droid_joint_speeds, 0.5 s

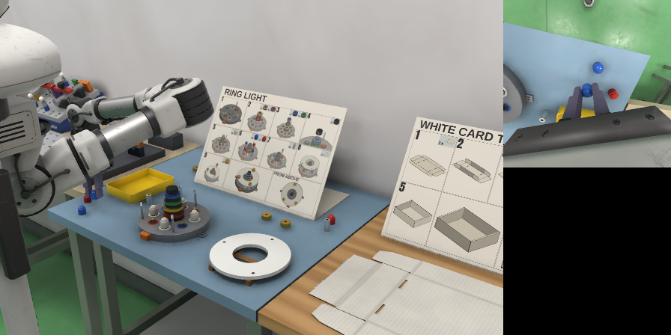R joints 26 106 -94 128 -79 76 -105, 542 232 53, 0 1 -100, -42 91 1, 20. Torso joints 594. Base. Camera -219 -927 668, 72 58 -38, 62 -78 -2

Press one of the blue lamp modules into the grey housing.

[0.64, -0.01, 0.09, -0.01, 0.05, 0.08, -0.64, 1.00, 0.000, 0.000, 0.000, 0.000]
